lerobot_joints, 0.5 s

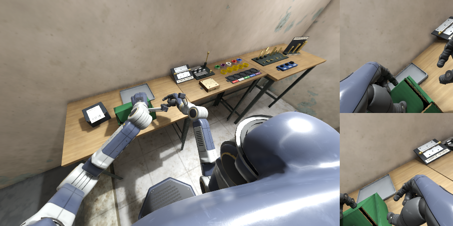R joints 6 -1 9 112 34 -51 36, 524 -194 132, 52 70 -49, 81 -59 2, 15, tips 15 26 125, 15 68 125, 6 44 74, -10 40 66, -22 39 60. L joints 0 43 -63 92 -13 -73 57, 548 -89 144, 44 -9 -90, -88 18 -45, 22, tips 15 -21 124, 15 -73 125, 6 -44 75, -10 -40 66, -22 -39 60. Torso joints 591. Base. Camera 99 -33 625, 55 -26 -80, -43 -90 0
{"right_j1.pos": 6.1, "right_j2.pos": -0.8, "right_j3.pos": 9.4, "right_j4.pos": 112.1, "right_j5.pos": 34.0, "right_j6.pos": -51.5, "right_j7.pos": 36.4, "right_grip.pos": 15, "right_thumb_x.pos": 14.7, "right_thumb_y.pos": 26.0, "right_thumb_z.pos": 124.7, "right_index_x.pos": 15.1, "right_index_y.pos": 67.7, "right_index_z.pos": 125.4, "right_middle_x.pos": 5.9, "right_middle_y.pos": 43.5, "right_middle_z.pos": 74.2, "right_ring_x.pos": -9.9, "right_ring_y.pos": 39.8, "right_ring_z.pos": 66.1, "right_little_x.pos": -21.6, "right_little_y.pos": 38.8, "right_little_z.pos": 59.8, "left_j1.pos": 0.5, "left_j2.pos": 42.6, "left_j3.pos": -62.6, "left_j4.pos": 91.7, "left_j5.pos": -13.3, "left_j6.pos": -73.0, "left_j7.pos": 57.0, "left_grip.pos": 23, "left_thumb_x.pos": 15.5, "left_thumb_y.pos": -21.4, "left_thumb_z.pos": 124.3, "left_index_x.pos": 14.9, "left_index_y.pos": -73.3, "left_index_z.pos": 125.3, "left_middle_x.pos": 6.4, "left_middle_y.pos": -43.7, "left_middle_z.pos": 74.5, "left_ring_x.pos": -9.9, "left_ring_y.pos": -40.0, "left_ring_z.pos": 66.0, "left_little_x.pos": -21.7, "left_little_y.pos": -39.3, "left_little_z.pos": 59.6, "t1.pos": 591.4, "forward.pos": 0.0, "left.pos": 0.0, "turn_left.pos": 0.0}

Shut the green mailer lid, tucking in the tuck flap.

{"right_j1.pos": 8.6, "right_j2.pos": 17.5, "right_j3.pos": 9.3, "right_j4.pos": 101.5, "right_j5.pos": 35.5, "right_j6.pos": -70.2, "right_j7.pos": 24.7, "right_grip.pos": 15, "right_thumb_x.pos": 14.8, "right_thumb_y.pos": 25.9, "right_thumb_z.pos": 124.7, "right_index_x.pos": 15.1, "right_index_y.pos": 67.1, "right_index_z.pos": 125.1, "right_middle_x.pos": 5.7, "right_middle_y.pos": 43.8, "right_middle_z.pos": 74.5, "right_ring_x.pos": -10.0, "right_ring_y.pos": 40.5, "right_ring_z.pos": 65.4, "right_little_x.pos": -21.4, "right_little_y.pos": 38.8, "right_little_z.pos": 59.8, "left_j1.pos": -2.4, "left_j2.pos": 46.1, "left_j3.pos": -58.6, "left_j4.pos": 87.8, "left_j5.pos": 0.3, "left_j6.pos": -79.8, "left_j7.pos": 52.4, "left_grip.pos": 13, "left_thumb_x.pos": 15.7, "left_thumb_y.pos": -27.8, "left_thumb_z.pos": 123.4, "left_index_x.pos": 15.8, "left_index_y.pos": -67.2, "left_index_z.pos": 124.2, "left_middle_x.pos": 6.5, "left_middle_y.pos": -43.7, "left_middle_z.pos": 71.5, "left_ring_x.pos": -9.9, "left_ring_y.pos": -40.0, "left_ring_z.pos": 63.0, "left_little_x.pos": -20.7, "left_little_y.pos": -39.3, "left_little_z.pos": 57.6, "t1.pos": 591.1, "forward.pos": 0.0, "left.pos": -0.1, "turn_left.pos": 0.0}
